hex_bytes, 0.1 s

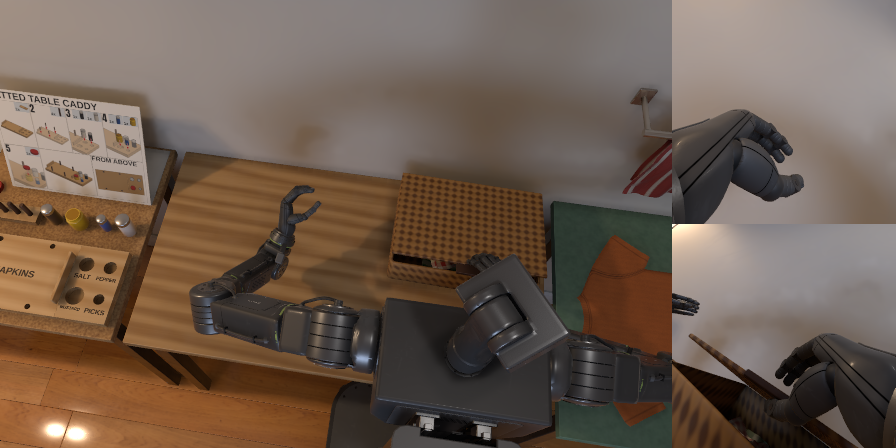R 339 1250 516, -47 54 70, -19 -83 52, 25, tips 13 21 105, 18 58 106, 4 58 106, -10 59 102, -23 60 92. L -49 1192 677, 88 -33 35, 47 47 -75, 23, tips 13 -21 105, 18 -57 105, 3 -57 106, -11 -57 102, -23 -59 92. Base. Camera 1420, 1 89 45, 100 -1 0

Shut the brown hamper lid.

8067C58187FB7F57DDB18800800800800800800800800800800800800800800800800800800800800800B75800800800800800800800800800800800800800800800800800800
